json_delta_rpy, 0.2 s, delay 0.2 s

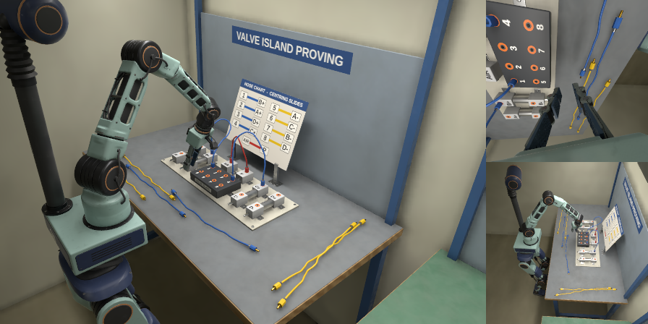R 452 215 134, -14 36 -92, -93 -37 -1, 30. Base. Camera -257 -981 899, 56 67 -48, 77 -63 2

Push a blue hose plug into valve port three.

{"arm": {"position": {"x": -15.3, "y": -13.7, "z": -4.5}, "rotation": {"roll": 5.3, "pitch": 0.9, "yaw": -5.8}}}
